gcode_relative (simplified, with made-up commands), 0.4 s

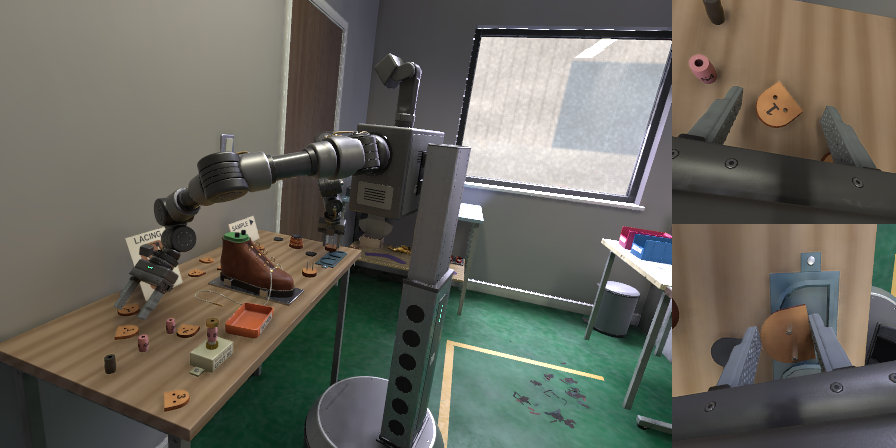R 340 -101 55, 13 -32 -94, -92 -38 0, 49. L 421 721 57, -5 70 -72, 100 7 0, 79. Base. Camera -401 1191 544, 47 -84 -26, -85 -51 9

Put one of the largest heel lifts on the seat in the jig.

T1 G91 G1 X-5.2 Y-7.0 Z-1.3 A0.0 B-0.1 C-8.9 S39.2
